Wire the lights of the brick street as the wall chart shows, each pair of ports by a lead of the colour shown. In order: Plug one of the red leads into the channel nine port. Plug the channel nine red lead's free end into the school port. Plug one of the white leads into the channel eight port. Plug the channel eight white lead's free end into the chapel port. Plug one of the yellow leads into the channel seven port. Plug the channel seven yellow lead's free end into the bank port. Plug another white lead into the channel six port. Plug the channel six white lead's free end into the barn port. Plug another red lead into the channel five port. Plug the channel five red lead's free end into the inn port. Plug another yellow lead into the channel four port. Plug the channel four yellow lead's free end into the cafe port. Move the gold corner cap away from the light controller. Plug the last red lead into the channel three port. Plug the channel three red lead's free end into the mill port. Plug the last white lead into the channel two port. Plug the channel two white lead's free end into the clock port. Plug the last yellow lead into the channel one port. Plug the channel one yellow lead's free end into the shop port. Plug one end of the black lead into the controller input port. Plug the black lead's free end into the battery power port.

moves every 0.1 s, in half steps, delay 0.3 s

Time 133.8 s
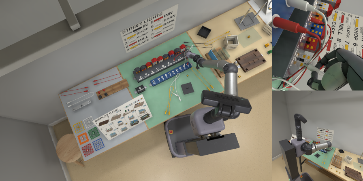C574 R573901450500556583404478515002t515528590i516546592m505538552r492537546e626824374

R484466501
R486474501e500484498
R488482501e500494500
hold
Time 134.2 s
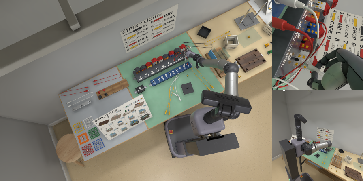C574 R572898451500556583404478515002t515528590i516546592m505538552r492537546e626821374

hold
hold
hold
R498498494504502498500
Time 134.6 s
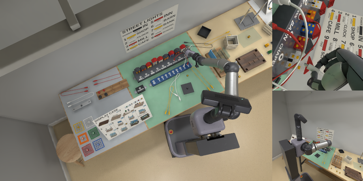C574 R570894451500556583404478515002t515528590i516546592m505538552r492537546e626819374

R501502488508502496500t500509496i502490494r500500501
R501508484510502494500
R501514482510502494500
R501522486508502496500
R500528490
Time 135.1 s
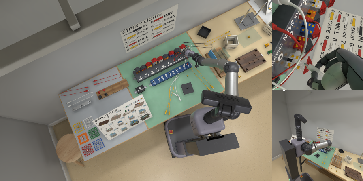C574 R570894451501554584403479515002t515528590i516546592m505538552r492537546e626819374

R500530496
R498532498
R498530498
R498532498
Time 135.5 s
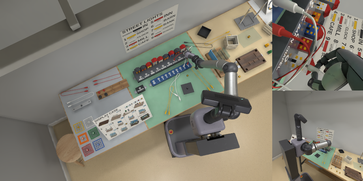C574 R570897449503550587403480515002t514528590i516546592m505538552r492537547e624821374

R498526500
R498522502t502511495
R496514506
R494508508
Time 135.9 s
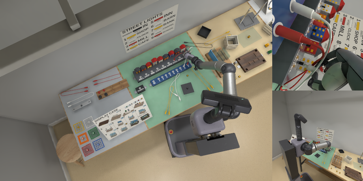C574 R570903449503550587403480515002t514528590i516546592m505538552r492537547e623825374

R494506510
R496506506
R498506504
R498504500
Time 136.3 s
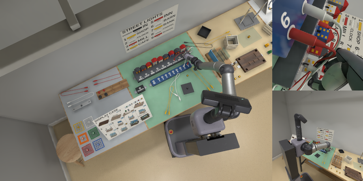C574 R570906450503550587403480515002t514528590i516546592m505538552r492537547e621828374

hold
Ri502488493
Rt502514493i502487492
Rt502516492i503485490
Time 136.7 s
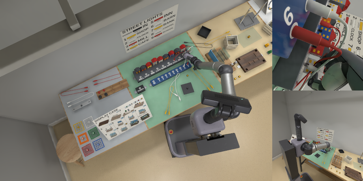C574 R570907451503550587403480515002t514528590i516546592m505538552r492537547e620830374

Rt503518490i504483488
Rt503519488i504481486
Rt504521487i505480485
R500502500
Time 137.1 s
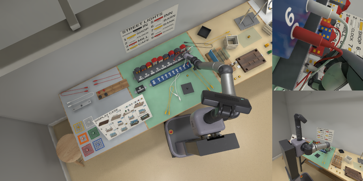C574 R570907451503550587403480515001t514529590i516546592m505538552r492537547e620830374

R500504500
R500506498
R496508496
R494508494
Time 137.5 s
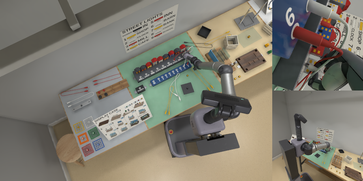C574 R570907451503550587403480515000t514529590i516546591m505538552r492537547e620830374

R492510494
R494514494498500500500
R496516494
R498518496498500502500
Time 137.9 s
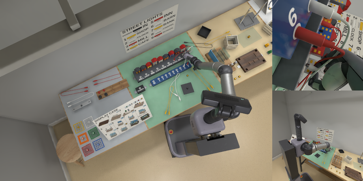C574 R569908451503550587403480515000t514529590i516546591m505538552r492537547e620831374

R498520496
R500522498500500504500
R500522498
R502524496
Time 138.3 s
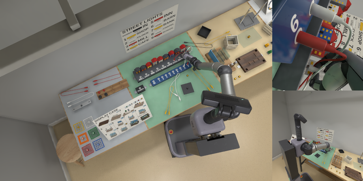C574 R569909451503550587403479515000t512530590i516546591m505538552r492537547e619832374

R502524496
R502524498498498500500
hold
hold
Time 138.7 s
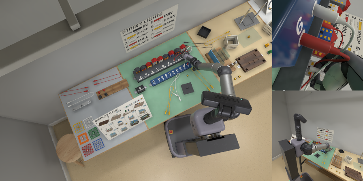C574 R569909451502549587404477515000t510530589i516546591m505538552r492537547e619833374

hold
hold
R506520494500500506500
R508522494499500514500
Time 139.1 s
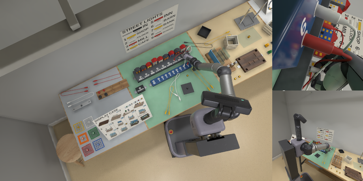C574 R568910451501549587404476514000t509531588i516547591m505538552r492537547e619834374

hold
R506522494
R504516496500500502500
hold
hold
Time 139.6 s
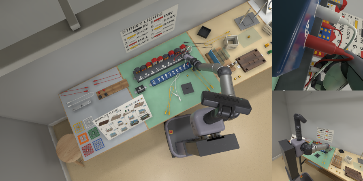C574 R569910450498549587405471514000t509531589i516547592m505538552r492537547e620836374

hold
R504518496
hold
R502508498
R498500498500500500500
R498496498e510496498
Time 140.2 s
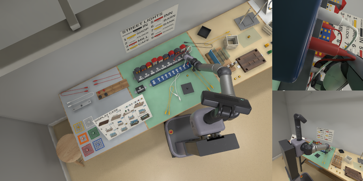C574 R569910450497548588406469514000t509531589i516547592m505538552r492537547e620836373

R498492498
hold
R500492498
R500492498t507517490i504482488r500500499
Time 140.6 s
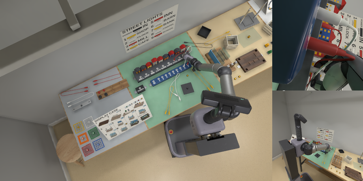C574 R569910450498548588406469514000t510530589i516546592m505538552r492537547e621836374

Rt506513494i503486492m500500499
Rt506512494i503487492
Rt505515492i503485490
Rt506517490i504483488m500500501
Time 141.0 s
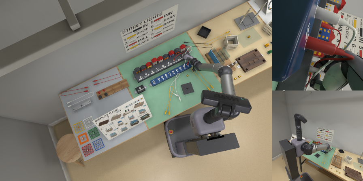C574 R569910450498548588406469514000t511530590i516546592m505538552r492537547e621836373

Rt506519489i504481486
R498496498t506517490i504483488r500499501
R498498498t504508495i501493494m500499504r500499504
Rt503498500i499505499m500497507r500499506
Rt503494501i499510500m500499505r500498508
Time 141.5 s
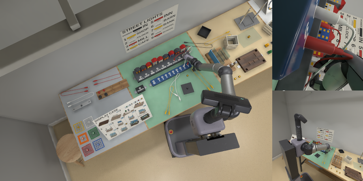C574 R569910450498548588406469514000t511529590i516546592m505538552r492537546e622835374

R498496496t504494501i499510500m500500503
R496492492498500500500t502494501i499507500m500500502r500499504
R497482486496498500500t501498500i500502500m500500504
R495472476492498500500
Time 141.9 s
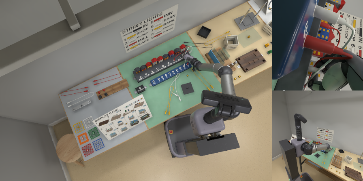C574 R569909450497548588406469514006t513525590i515552592m505536558r492534553e621835374

R494458464486496501500t499501500i500499500
R490440447480494503500
R489426435476492505500t500501500
R487416429472490505500
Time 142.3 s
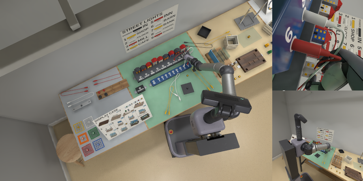C574 R568906448497550586406469514012t515522590i515556592m505536562r492534556e623832374

R489420435474490505500
R490434449478492503500
R493456468
R495478484492496502500
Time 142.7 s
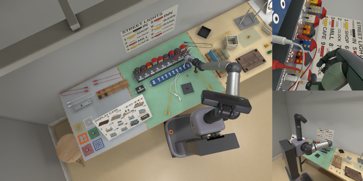C574 R567897439493560580406469515011t514523591i514556592m505536562r492534556e629818373

hold
hold
R498498498500500500500
hold
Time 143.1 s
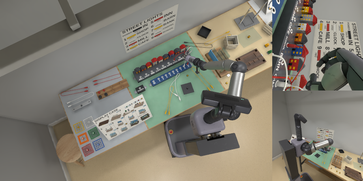C574 R566889433489567573406469514011t515523590i514556592m505536562r492534556e633809371

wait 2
R502502498498502498500
R514512499492504496500e510506498
R532528501482508493500e518510497
R552546500470514491500e526514495
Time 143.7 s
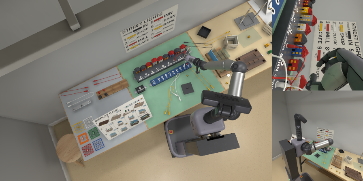C574 R566888433489568573406469514011t515523590i514556592m505536562r492534556e634809371

R570562495459518488500e526514495
R587574486446522490500e530516493
R599580471434526491500e534518492
R604582455424528496500e543524488
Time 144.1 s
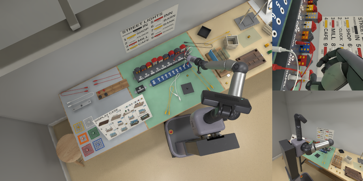C574 R572894433495576565406475522011t515523590i514556592m505536562r492534556e636810370

R603576435416526502500
R596564420409524514500
R582544408409520522500e547524480
R560524405417504524500e535520484
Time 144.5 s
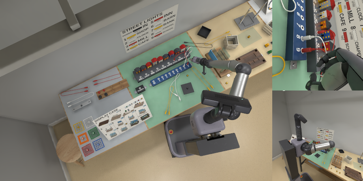C574 R589908427507594532410492542011t515523590i514556592m505536562r492534556e642813369

R534506405433472517500e506512498
R516496411450434508500
R510486418462410502500
R514478425466400500500e445504525
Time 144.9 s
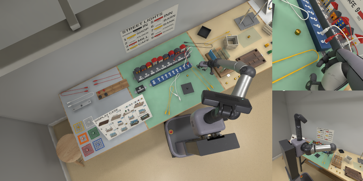C574 R602916411498599483413506550011t515523590i514556592m505536562r492534556e650817366

R521472433468404501500
R525464443468410501500
R526460453468422503500
R524460463470432503500
